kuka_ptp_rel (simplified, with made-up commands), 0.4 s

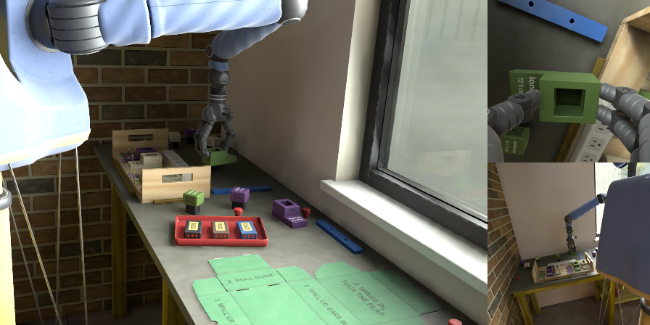R joints 102 37 -120 108 -65 3 -1, 725 -204 990, 0 1 -100, -94 34 1, 66, tips 0 -44 176, 15 44 178, -15 44 178. Torso joints 837. Base. Camera -875 -1302 1518, 82 50 -28, 53 -84 6

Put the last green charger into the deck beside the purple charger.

PTP_REL {A1 0.66, A2 -3.83, A3 -0.28, A4 -0.62, A5 0.81, A6 0.89, A7 -12.64}
GRIP(51.0)
SET_torso({t1 2.7})
